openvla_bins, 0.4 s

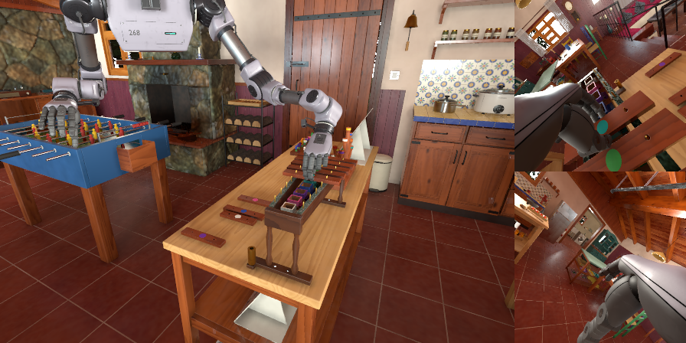R -532 -95 780, 17 98 -11, 41 -17 -90, 96, tips 15 -12 123, 26 105 124, 5 106 125, -16 106 122, -40 102 103. L 179 9 907, 1 93 37, 47 -33 82, 29, tips 15 -25 124, 22 -69 125, 5 -69 125, -12 -43 56, -28 -40 51. Base. Camera 574, -1 -92 -38

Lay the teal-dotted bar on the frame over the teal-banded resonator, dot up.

128 128 128 128 128 128 255 128 128 128 128 128 128 128 128 128 128 128 128 128 128 128 128 128 128 128 128 128 85 126 143 132 129 118 130 128 121 130 128 128 128 128 128 128 128 128 128
